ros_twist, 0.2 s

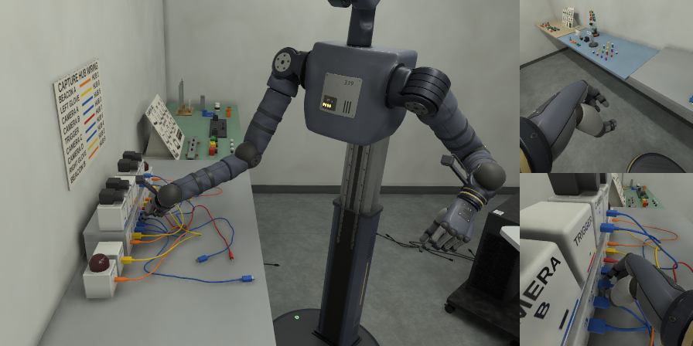R 499 -489 43, 36 -46 -81, -78 -63 1, 0, tips 11 38 122, 15 63 126, 6 41 64, -10 38 59, -20 38 54. L 263 372 241, 19 -49 -85, -93 -36 0, 17, tips 15 -24 124, 15 -69 126, 6 -43 74, -9 -40 66, -21 -39 60. Base. Camera 1180 631 776, -69 -60 -40, -67 74 5

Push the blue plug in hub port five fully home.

right_twist: {linear: {x: -0.034, y: 0.025, z: 0.001}, angular: {x: 0.00, y: 0.00, z: 0.09}}
right_gripper: {position: 0.000}
right_thumb: {thumb_x: -0.042, thumb_y: -0.175, thumb_z: 0.095}
right_index: {index_x: -0.044, index_y: 0.213, index_z: 0.124}
right_middle: {middle_x: 0.000, middle_y: 0.000, middle_z: 0.000}
right_ring: {ring_x: 0.000, ring_y: 0.000, ring_z: 0.000}
right_little: {little_x: 0.000, little_y: 0.000, little_z: 0.000}
left_twist: {linear: {x: 0.000, y: 0.000, z: 0.000}, angular: {x: 0.00, y: 0.00, z: 0.00}}
left_gripper: {position: 0.017}
left_thumb: {thumb_x: 0.000, thumb_y: 0.000, thumb_z: 0.000}
left_index: {index_x: 0.000, index_y: 0.000, index_z: 0.000}
left_middle: {middle_x: 0.000, middle_y: 0.000, middle_z: 0.000}
left_ring: {ring_x: 0.000, ring_y: 0.000, ring_z: 0.000}
left_little: {little_x: 0.000, little_y: 0.000, little_z: 0.000}
cmd_vel: {linear: {x: 0.000, y: 0.000}, angular: {z: 0.00}}
